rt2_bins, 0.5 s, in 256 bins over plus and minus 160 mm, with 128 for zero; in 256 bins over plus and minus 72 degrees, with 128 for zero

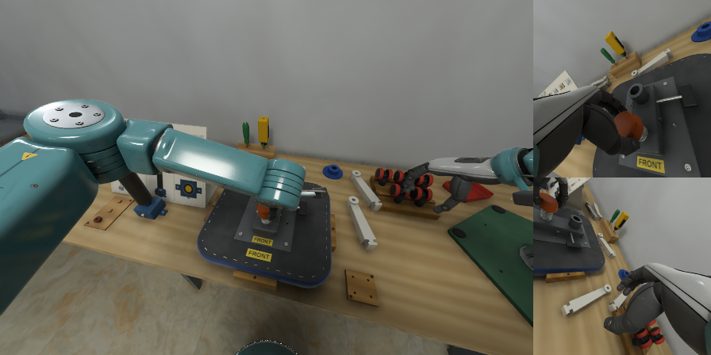R 439 -376 1011, 0 0 -100, 92 39 0, 54, tips 15 12 124, 24 81 126, 7 82 125. L 460 3 940, 0 0 -100, -93 -36 0, 49, tips 16 -14 124, 24 -78 125, 6 -78 125. Base. Camera 160 0 1341, 72 1 -69, 1 -100 0

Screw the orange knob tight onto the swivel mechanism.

0 128 128 128 128 128 128 111 128 128 128 128 128 128 128 128 128 127 128 127 127 129 25 167 128 127 129 128 131 128 128 130 128 128 128 128
